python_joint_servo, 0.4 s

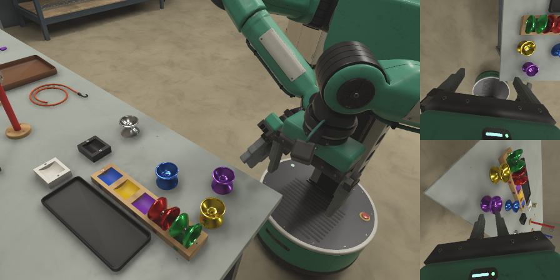R joints 106 10 -119 109 -126 85 36, 607 -30 75, 69 -25 -68, 64 -23 73, 24. L joints 100 26 -89 75 -83 97 -130, 689 141 199, 0 0 -100, 0 -100 0, 110. Torso joints 539. Camera 1040 260 569, -54 -54 -65, -75 66 7
right.servo_j([1.844, 0.179, -2.075, 1.901, -2.192, 1.484, 0.628])
right.gripper.move(0.024)
left.servo_j([1.740, 0.456, -1.553, 1.317, -1.449, 1.697, -2.272])
left.gripper.move(0.110)
torso.move(0.539)

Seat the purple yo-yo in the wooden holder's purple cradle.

right.servo_j([1.812, 0.184, -2.122, 1.829, -2.232, 1.414, 0.604])
